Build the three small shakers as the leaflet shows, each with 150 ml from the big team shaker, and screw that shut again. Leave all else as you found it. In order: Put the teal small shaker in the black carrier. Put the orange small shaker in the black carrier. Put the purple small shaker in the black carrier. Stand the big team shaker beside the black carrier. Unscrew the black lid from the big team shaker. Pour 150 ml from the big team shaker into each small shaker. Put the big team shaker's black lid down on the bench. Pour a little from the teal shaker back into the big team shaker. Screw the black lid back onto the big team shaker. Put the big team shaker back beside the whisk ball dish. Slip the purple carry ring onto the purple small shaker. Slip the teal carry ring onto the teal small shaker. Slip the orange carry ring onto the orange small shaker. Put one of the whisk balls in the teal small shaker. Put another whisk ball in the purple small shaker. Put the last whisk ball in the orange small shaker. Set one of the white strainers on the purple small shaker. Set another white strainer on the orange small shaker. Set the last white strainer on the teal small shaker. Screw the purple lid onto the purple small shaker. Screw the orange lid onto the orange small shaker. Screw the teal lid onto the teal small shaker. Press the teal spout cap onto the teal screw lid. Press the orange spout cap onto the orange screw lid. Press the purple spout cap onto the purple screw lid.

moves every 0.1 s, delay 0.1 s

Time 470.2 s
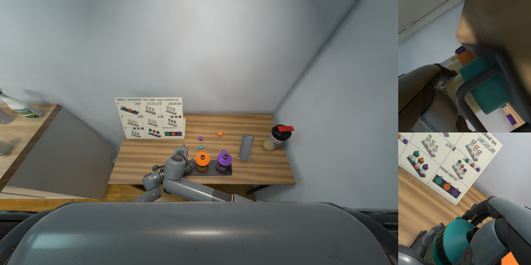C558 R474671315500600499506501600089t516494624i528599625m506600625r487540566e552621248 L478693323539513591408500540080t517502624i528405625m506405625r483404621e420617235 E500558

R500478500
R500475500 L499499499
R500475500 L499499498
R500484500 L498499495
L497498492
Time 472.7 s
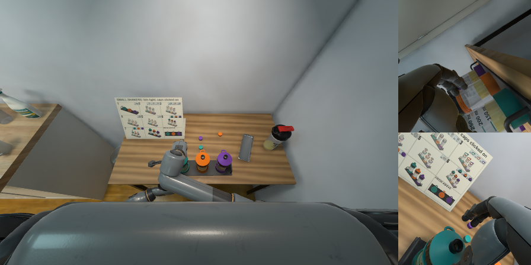C558 R474657316500600499503501600087t516495624i528598625m506599625r487540566e553621248 L467688297539513591408500540080t517502624i528405625m506405625r483404621e411609213 E500558

R513502515500484500500t500510500i499491499m500488500 L501500501
R514504517500482500500t500510500i499491500m500489500
R514505517500482500500t500509500i499491500m500495500
R513506517500482500500t500502500i500496500m500496500
R513507517500483501500t500502500i500497500
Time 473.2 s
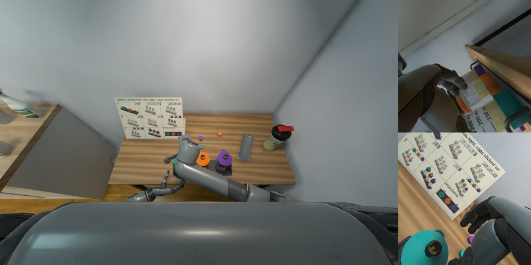C558 R481658324501600500472501596054t517512624i527583625m506582625r487540566e565619254 L467688297539513591408500540080t517502624i528405625m506405625r483404621e410609213 E500558

R513506516500483501500i500499499m500497499
R514506516500482500500t501512498i500494499m500494498r500500498
R514507516500482500500t500500499i500499500m500499500r500500501
R514507517500483501500t500499500m500502501r500500501
R513509517500483501500m500503501
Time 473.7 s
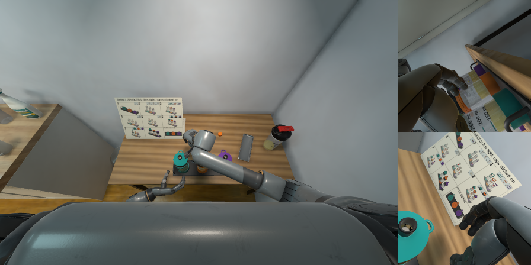C558 R488662333501600500441501581042t518519623i526577624m506577624r487540565e577614263 L467688297539513591408500540080t517502624i528405625m506405625r483404621e410609213 E500558

R513513517500482500500
R513520517500482500500
R513527516500483500500
R513534516499483500500
R513540516499482500500
